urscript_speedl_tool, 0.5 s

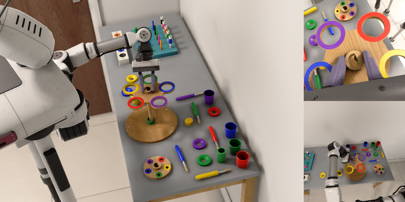R -125 1131 1334, 0 81 -58, -100 1 1, 35. Base. Camera 1334, -6 67 74, 100 10 0

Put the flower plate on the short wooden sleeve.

speedl(in_tool([-0.010, 0.002, 0.031, -0.03, 0.01, 0.03]), a=5)
rq_move(193)
set_base([0.000, 0.000, 0.000])
